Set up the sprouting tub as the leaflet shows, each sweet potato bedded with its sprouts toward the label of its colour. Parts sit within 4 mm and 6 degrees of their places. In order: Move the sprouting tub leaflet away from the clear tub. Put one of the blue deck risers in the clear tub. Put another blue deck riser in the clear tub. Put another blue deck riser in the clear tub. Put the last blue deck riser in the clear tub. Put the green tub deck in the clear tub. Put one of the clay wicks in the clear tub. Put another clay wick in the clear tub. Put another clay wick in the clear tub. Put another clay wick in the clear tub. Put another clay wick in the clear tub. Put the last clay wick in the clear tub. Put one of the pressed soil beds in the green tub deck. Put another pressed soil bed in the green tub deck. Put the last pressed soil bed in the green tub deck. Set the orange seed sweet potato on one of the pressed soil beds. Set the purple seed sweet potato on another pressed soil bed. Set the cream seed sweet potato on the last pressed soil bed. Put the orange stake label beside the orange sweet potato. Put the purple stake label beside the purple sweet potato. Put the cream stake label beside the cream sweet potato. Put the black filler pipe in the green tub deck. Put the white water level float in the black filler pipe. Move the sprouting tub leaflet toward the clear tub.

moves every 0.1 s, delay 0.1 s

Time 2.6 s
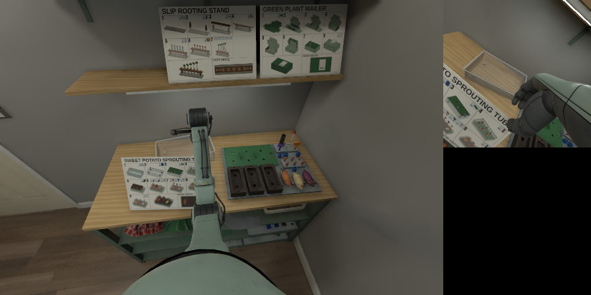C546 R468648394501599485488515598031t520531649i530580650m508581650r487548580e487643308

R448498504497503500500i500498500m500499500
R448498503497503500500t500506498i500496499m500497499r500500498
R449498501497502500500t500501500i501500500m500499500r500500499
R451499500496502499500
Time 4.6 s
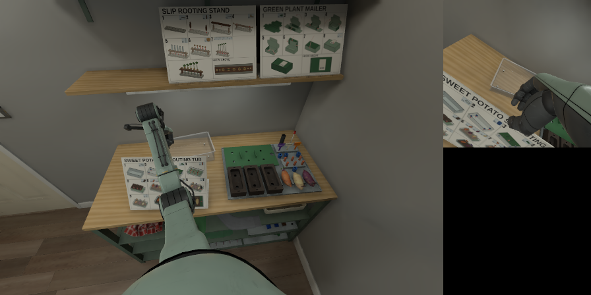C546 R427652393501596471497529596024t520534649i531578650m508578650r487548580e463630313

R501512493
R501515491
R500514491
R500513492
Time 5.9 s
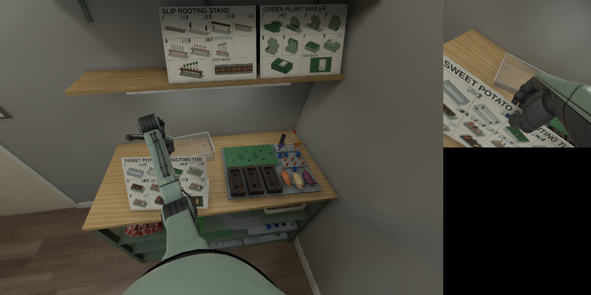C546 R427661388501596471497529596015t520539649i531574650m508573650r487548580e465637308

Rt500502500i500496500m500495500
Rt500500499i500495500m500495500
Ri500495500m500495500
Ri500495500m500495500
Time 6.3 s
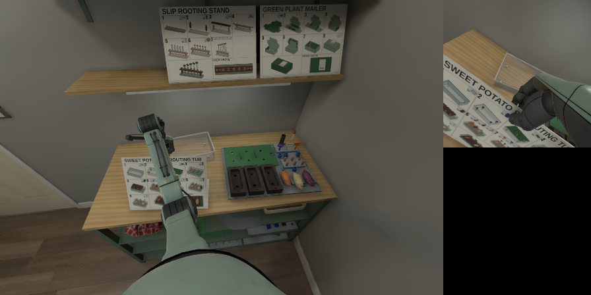C546 R427661388501596471497529596008t520541649i531569650m508567650r487548580e465637308

Ri500495500
Rt500503500i500499500m500499499
Rt501514496i499495497m500495496r500501498
R501499499t503526490i497490494m499489493r500500496
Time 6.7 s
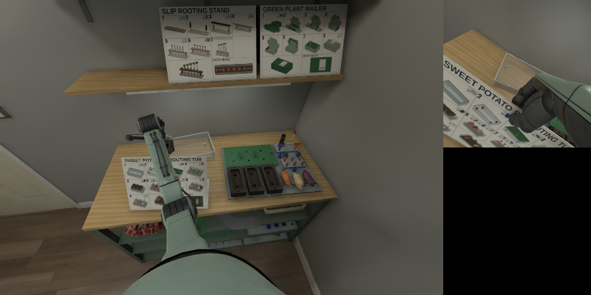C546 R427661388501596471497529596003t520541648i531564650m508562650r487548580e465637308

R501496494503499500500t504534484i497486493m498485491
R500493487506500500500t504531486m498484491r500500496
R500491481507500500500t504531486i497485494m497483491r500500497
R500490479508500500500r500500497
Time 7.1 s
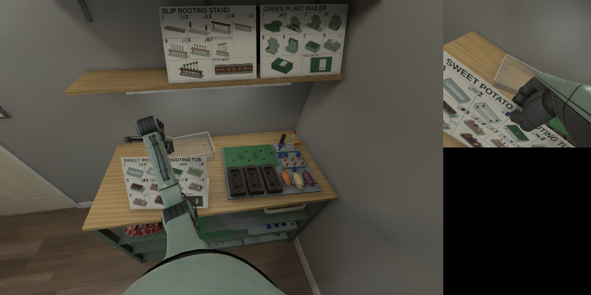C546 R427660385501597475497525597000t521546647i531562648m511562648r487548575e465640304

R500491479508500500500r500501497
R501492479508500500500r500501497
R501493479508500500500r500501497
R501493479508500500500
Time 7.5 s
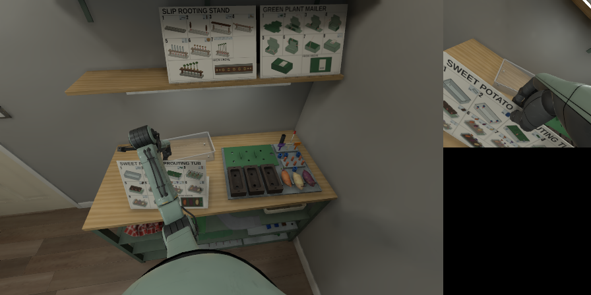C546 R427656377500599488496512599000t520546647i530562649m506561649r487549571e467648295

R500494478507500500500r500501498
R500494479507500500500
R500496482506500500500r499501498
R501496487505500500500
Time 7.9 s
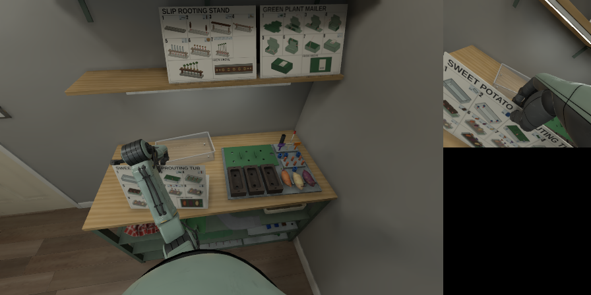C546 R428653368500600501496499600000t520546647i530562649m506561649r487550569e468654285

R500492493
R500489498
R498485501
R495483500
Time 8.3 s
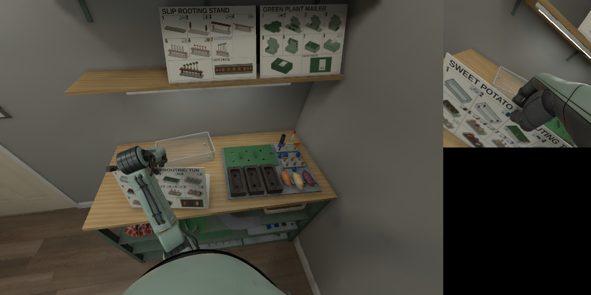C546 R428650364499600505496495600000t520545647i530562649m506561649r486551567e468655282

R484487497
R474493494500499499500
R468497492t503531486i496485493r500501500
R465498491
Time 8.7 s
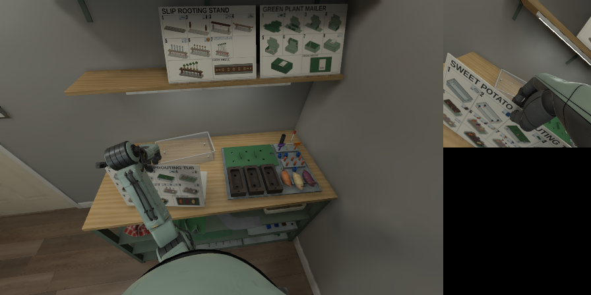C546 R421645363500600505496495600000t520545647i530562649m506560649r486551567e463652284

R466498490
R467496489500500501500
R467496489
R467495489
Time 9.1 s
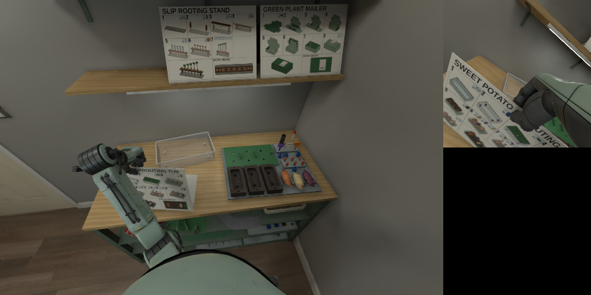C546 R406644359500600505496495600000t519546647i528562649m506560649r486552567e455649283

R467495488
R466495489
R467494489
R468494489
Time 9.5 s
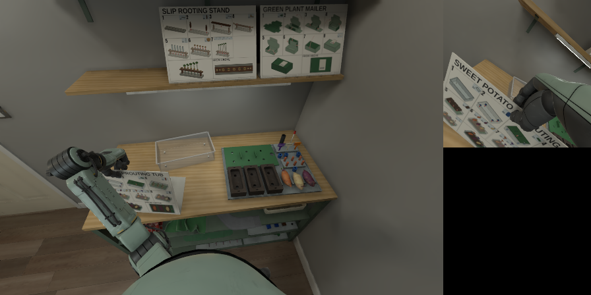C546 R391643354500600505496495600000t519546647i528562649m506560649r486552567e446645282

R470496490
R473498491
R479502493t502531486
R486506495
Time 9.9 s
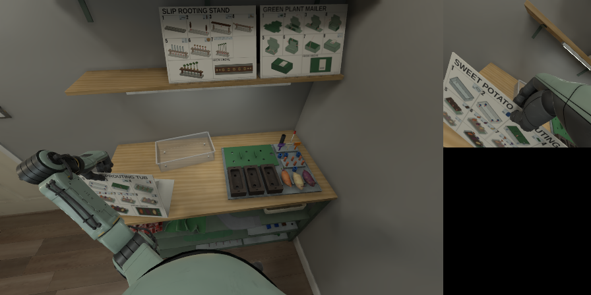C546 R377642349500600505496495600000t519546647i528562649m506560649r486552567e438640280

R493508497
R499508499
R501505500500501500500
R501502500
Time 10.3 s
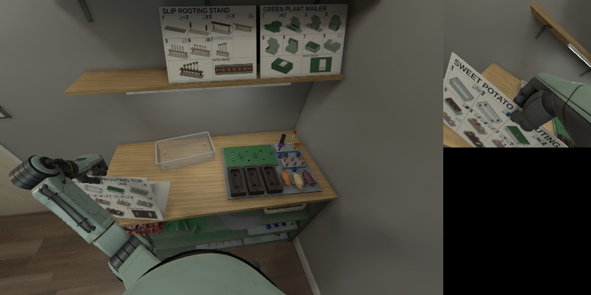C546 R373645348500600505496495600000t519546647i528562649m506560649r486552567e438640278

R500500500
hold
hold
hold
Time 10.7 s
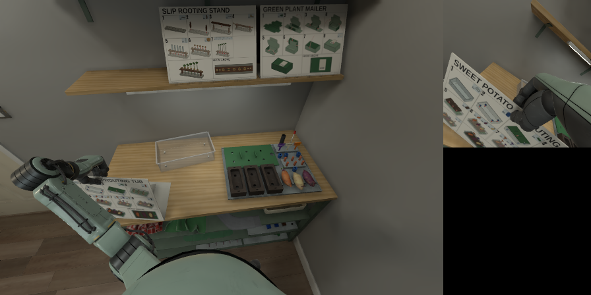C546 R373646348500600505497495600000t519546647i528562649m506560649r486552567e438641278

Rt501530486i498484492
hold
hold
hold
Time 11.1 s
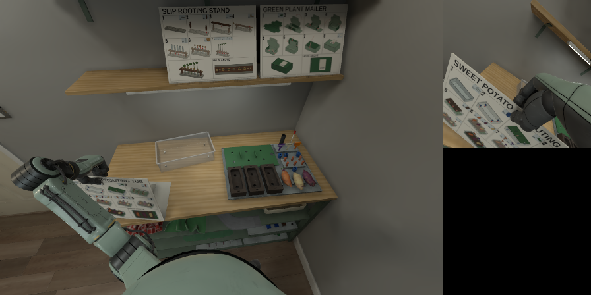C546 R373646348500600505497495600000t519545647i528562649m506560649r486552567e438641278

hold
R500503502500498501500
R500508505500496502500
R500511506499494502500
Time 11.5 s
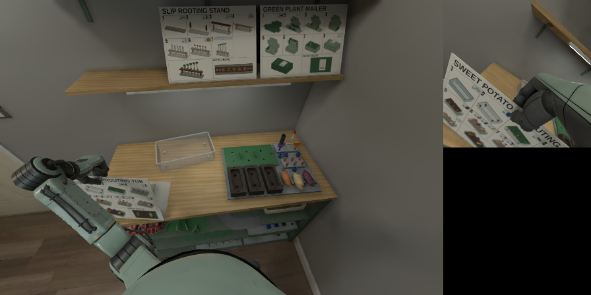C546 R373647348500600505495495600000t519545647i528562649m506560649r486552567e438641278

R500510507499494502500
R500509509498496502500
R500507511496497502500
R500504513495498501500
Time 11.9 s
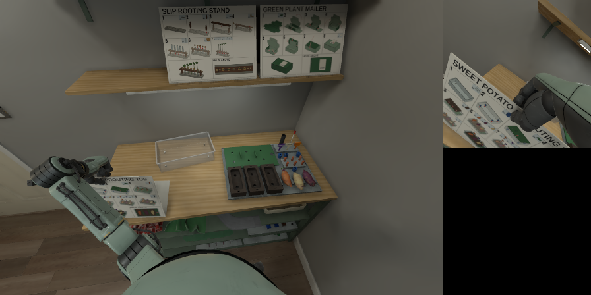C546 R373652352497600502488497599000t519545647i528562649m506560649r486552567e442643280

R500503516495500500500
R500503516494500500500
R500503516494500500500
R500503516494500500500t500530487m501484490
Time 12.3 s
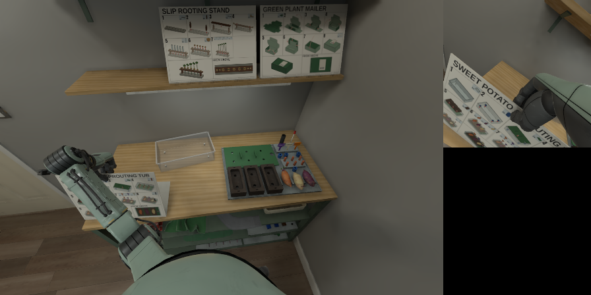C546 R373654358496600493486506599000t519546647i528562649m506560649r486552567e441639286

R500504516494500500500
R500504516494500500500
R500505515494500501500
R500505515495500501500
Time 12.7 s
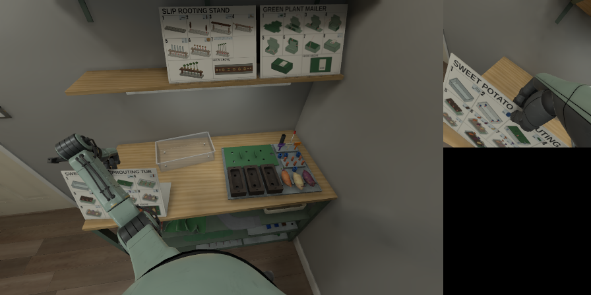C546 R372656365497599483486516598000t519545647i528562649m506560648r486552567e440633293

R500505515495500500500
R500506515494500500500
R500507515494500500500
R500506513495500500500
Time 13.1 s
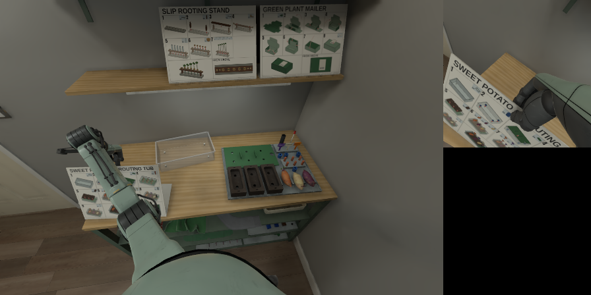C546 R372659371497596474486525596000t519545647i528562649m506560648r486552567e439626300

R500505510497500500500
R500502505499500501500
hold
hold
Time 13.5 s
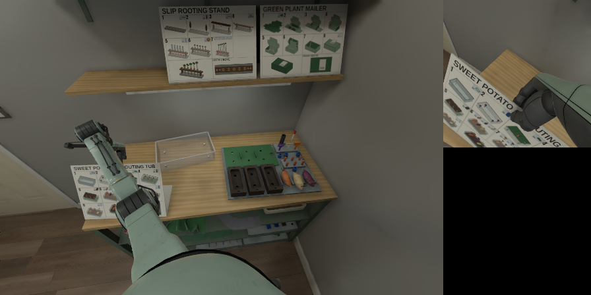C546 R372661375497595468486531594000t519545647i528562649m506560648r486552567e438621305

hold
Rt499523491i499488495m500488493
R500500500t499508498i500496499m500496498
Rt501500500i499500500m501500500
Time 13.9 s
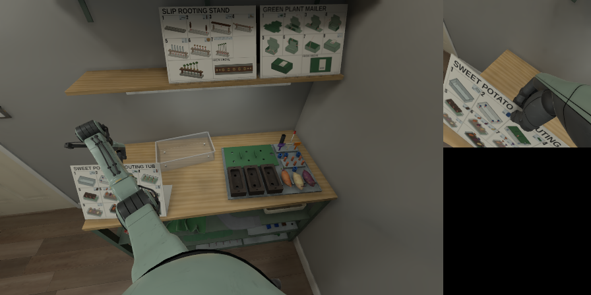C546 R372661375497595468486531594000t518545648i528562649m505560648r486552567e439621305

Rt501500500i499501500m503501500
Rt500500499m501501499
Rt500499499i500500499
Rt500497499i500502499m500502499
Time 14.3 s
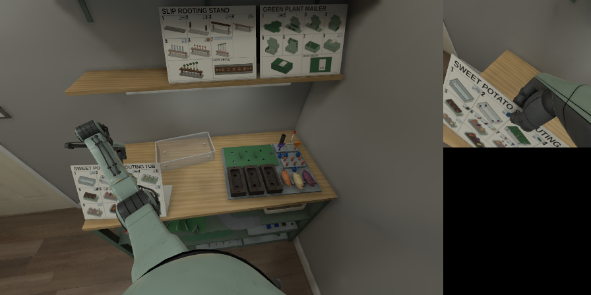C546 R372661375497595469486531594001t519543648i528565649m506562649r486552567e438621305

Rt500493501i501508500m500510501r500498503
Rt500493501i502511500m501513501r501497507
Rt501496501i502508501r501497508
R501499501m501504501r500499507
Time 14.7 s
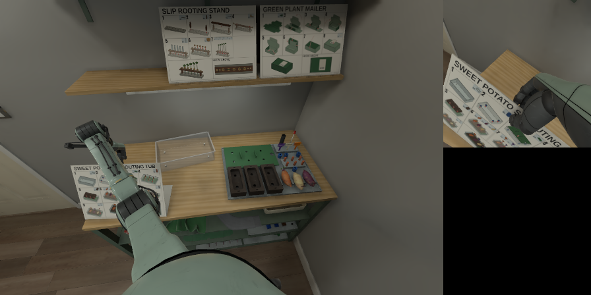C546 R372661375497595469486531594015t519537648i529572649m506572649r486550571e438621304

R500493504m501501501r500500505
R500486508
R501480511r500500502
R503478512
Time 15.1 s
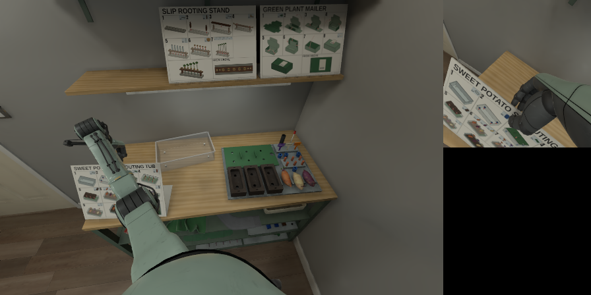C546 R372658377497595469486531594020t519536648i530576650m508576650r487549578e438619306

R510482511
R517490508
R517496505
R511497503
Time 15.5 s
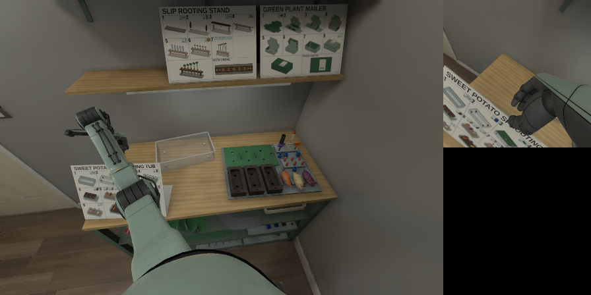C546 R376650381497595469486531594020t519536648i530576650m508576650r486549579e439616310

R505498501
hold
hold
hold
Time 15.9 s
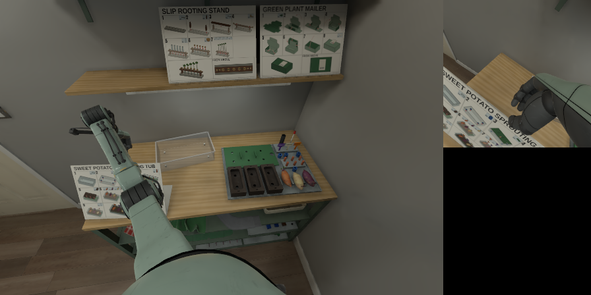C546 R379650382496595469486531594020t519536648i530576650m508576650r486549579e441617310

Ri501501500
Rt500495501i500508502m500496497
Rt499480503i497524504m499483483
Rt500467502i496537501m499476461
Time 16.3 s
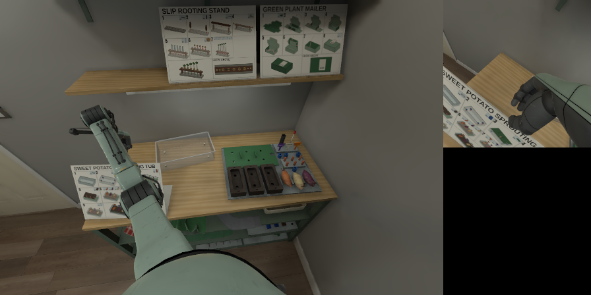C546 R379650382497595469486531594022t519535649i531578650m508575649r486549579e440617310

Rt501464499i493536497m500485454
Rt501470496i493525495m501496462
Ri493511497m501500481
Rm501500492
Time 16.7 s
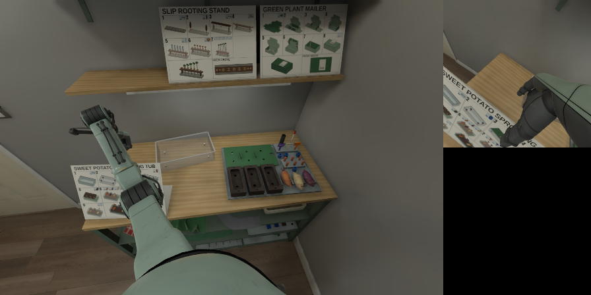C546 R379650382497595469486531594073t520495649i523622650m507553598r486549579e441617310

Rm500500497
Ri500501500
hold
hold
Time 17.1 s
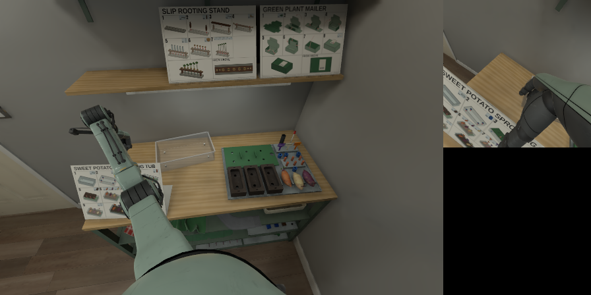C546 R379650382497595469486531594082t520487647i519624649m508553590r486549579e441617310

R510499504501501501500t500507501i500499500
R521498508504502502500t500510501i500496501
R531497511506503503500t500512501i500493501
R539496514507504504500t500511500i500491501
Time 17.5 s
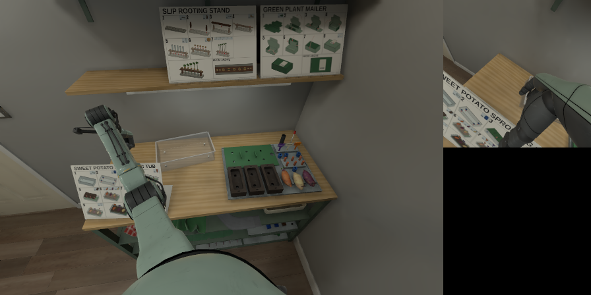C546 R383649384495596471487528595075t520493648i520623649m508553590r486549579e444620310

R545497516509504505500t500511500i500490500
R547499517510504505500t500510500i500490500
R548502518509504505500t500510500i500490500
R548504518509504505500t500511500i500490500
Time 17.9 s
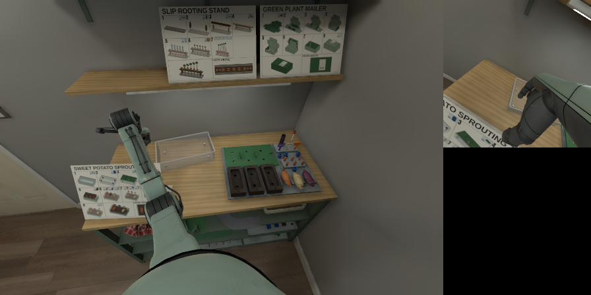C546 R401648392486598485491514599054t520507649i520610650m508553590r486549579e456632308

R547507518509504505500t499511500i499489500
R546510516510504505500t500510500i500489500
R546513515510503504500t500509500i500489500
R543515514510503504500t500508500i500490500
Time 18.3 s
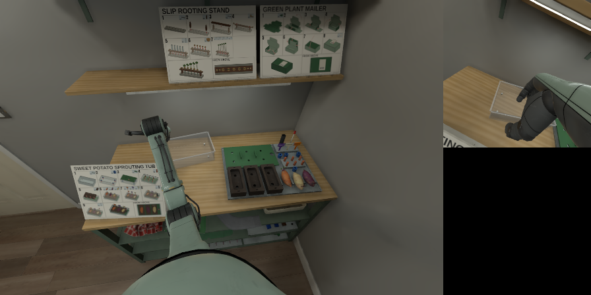C546 R422651400478597501497498600034t519521649i519596650m508553590r486549579e470642303

R537515512509503503500t500498500i500497500
R530514510507502503500t500507499i501491499m500500499r500500499
R521510507505502502500t500499500i500499500m500500501r500500501
R513506504503501501500t500503500i500497500m500500501r500500501
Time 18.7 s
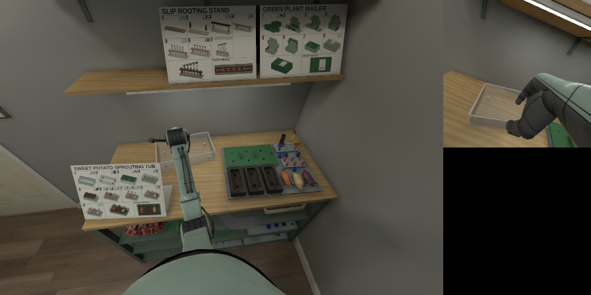C546 R439657407473595514501485599025t520526649i520587650m508553589r486549579e480650297

R506503502t500507499i500493499m500500499r500500499
Rt502522495i503478495m500500496r500500496
Rt500500501i500500501m500500501r500500501
Ri499507502m500500502r500500502
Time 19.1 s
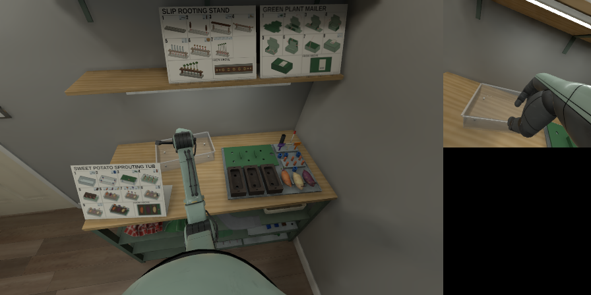C546 R442659408472594517502483599008t520537647i521576648m508552588r486549578e482651295

Rt499489502 B500500499
B496500491
B490500477
R502499499t500499500 B485501463
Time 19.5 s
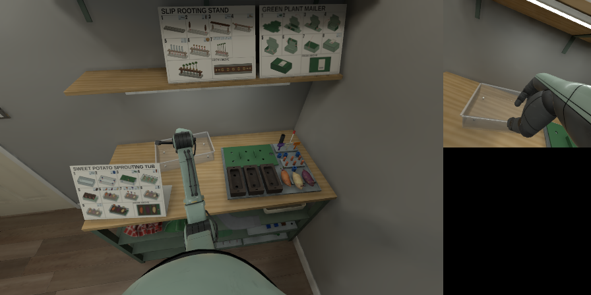C546 R442659408472595517502483599018t520530649i520582650m508552590r486549580e482651295

R504498498 B481501454
B480501453
B481501457
B486500467
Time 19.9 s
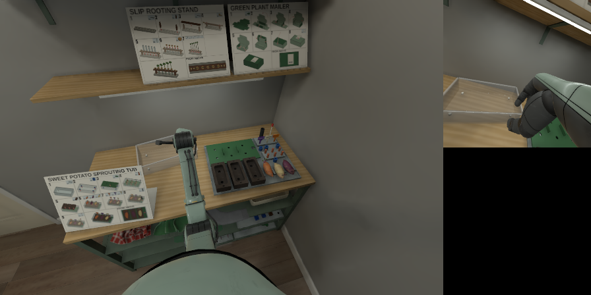C546 R442659408472594517502483599019t519529649i520582650m508552590r486549580e482651296

B492500482
R497501501 B500500492
B510500489
B522500478
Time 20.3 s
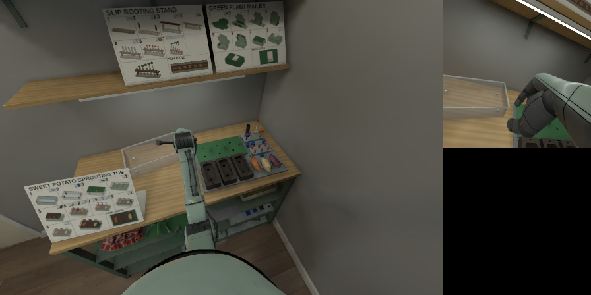C546 R442658408472594517502483598019t519529649i520582650m508552590r486549580e482651296

R501502503 B532499466
B540498455
B547498449
B553498445
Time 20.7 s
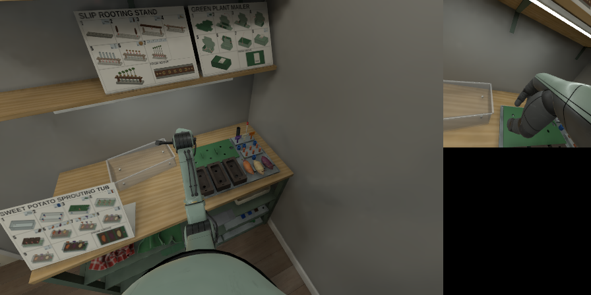C546 R443658408472594517502483598019t519529649i520582650m508552590r486549580e482651296

R501500501500501500500 B555497441
B555497439
B552497444
B548498449
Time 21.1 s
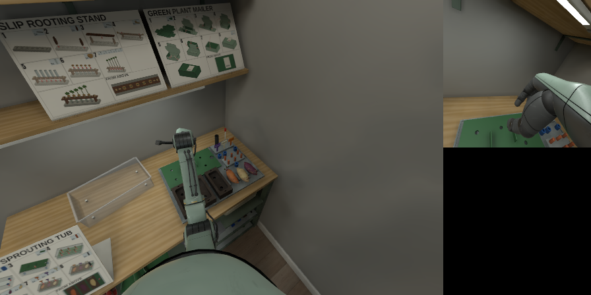C546 R443659408472595517503483598019t519529649i520582650m508552590r486549580e483651295

B542498456
B534499464
R499499498 B523499475
B512499486
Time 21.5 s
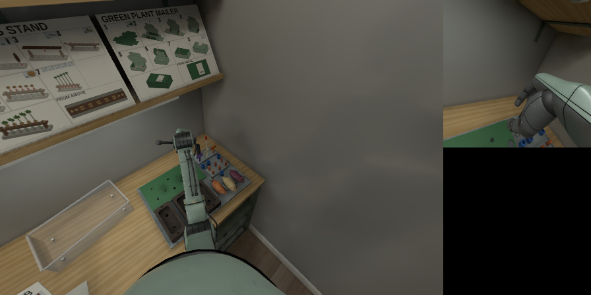C546 R443659408472594517503483599019t519529649i520582650m508552590r486549580e482651295

R499497496
hold
hold
R500501501500499500500
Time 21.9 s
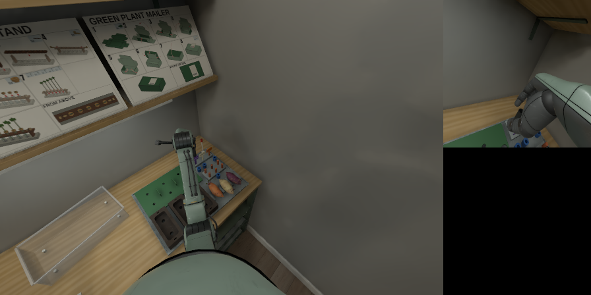C546 R442658408472594517503483598019t519529649i520582650m508552590r486549580e482651296

hold
hold
R500499499
hold
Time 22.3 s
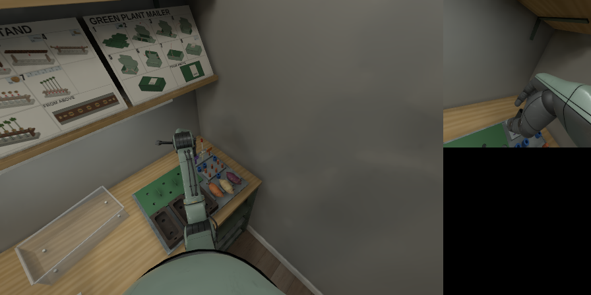C546 R442659408472594517502483599019t519529649i520582650m508552590r486549580e482651295

hold
hold
R500502501
R500506500e500506500
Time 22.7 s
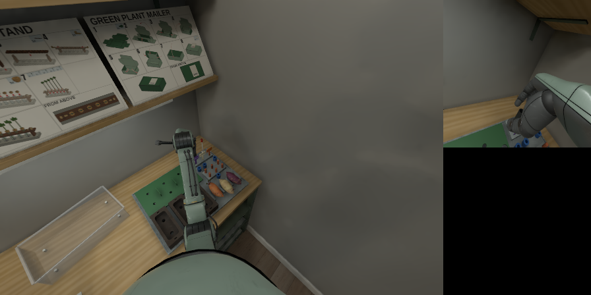C546 R442659408472594517502483598019t519529649i520582650m508552590r486549580e482651295

R500512499e500513500
R500518499e500519500
R500523500e500521499
R500526501e501522498
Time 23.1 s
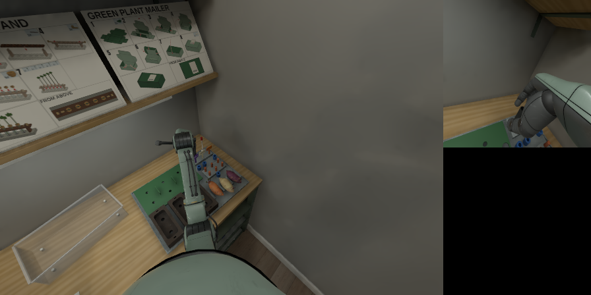C546 R442659408472594517502483598019t519529649i520582650m508552590r486549580e482651295

R500523501e500521499
R500520500e500520500
R500519499e500520500
R500520500e500520500
